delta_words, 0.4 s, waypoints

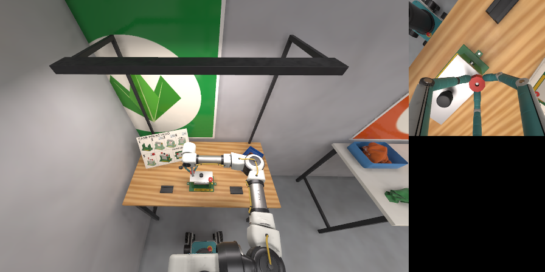R -93 962 471, 0 100 0, -20 0 98, 27, tips 0 -20 198, 18 9 199, -16 10 198. Base. Camera 1119, 0 76 65, 100 0 0

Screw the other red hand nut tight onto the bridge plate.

R left 2 up 1 cw 16 close 15t500520493i471487488m526483488 B500500500
